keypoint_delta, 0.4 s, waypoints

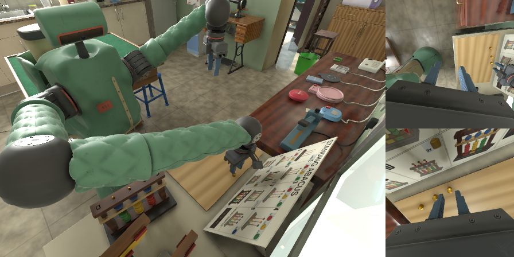R 169 612 403, 0 100 0, -81 0 -58, 27. L 85 363 721, 0 100 0, 41 0 -91, 44. Camera 675, 0 70 71, 100 0 0

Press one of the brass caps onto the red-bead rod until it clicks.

R500511500503501504496501498
